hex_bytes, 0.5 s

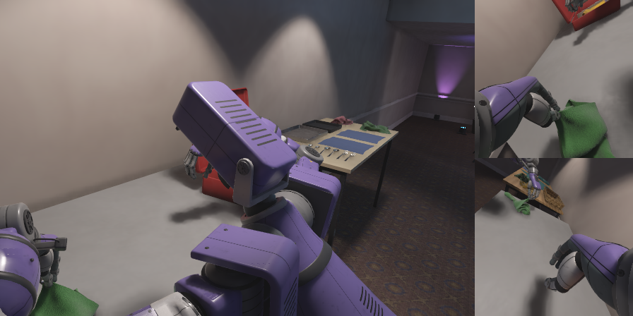R -92 422 1069, -8 100 -4, -86 -9 -50, 30, tips 15 25 124, 21 69 125, 4 69 125, -13 69 122. L -352 493 583, -1 100 4, 18 4 -98, 0, tips 17 -41 123, 21 -56 126, 3 -52 124, -13 -49 122. Base. Camera 604, 3 31 95, 100 -9 0

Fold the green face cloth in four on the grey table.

800800800800800800B0B8008008008008008008008008008008008008077BD7178BC80C89CFFF8027EA7EE800800800800800800800800800800800800
